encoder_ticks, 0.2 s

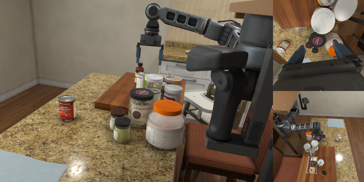R joints 93 99 -80 93 111 -101 -90, 673 -384 293, -3 19 -98, -100 -7 2, 94. Torso joints 411. Camera 520 645 548, 18 -91 -37, -97 -22 8
3101,3177,1141,3101,3313,901,1023,94,411

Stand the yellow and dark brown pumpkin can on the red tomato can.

3100,3170,1099,3003,3308,894,880,94,411
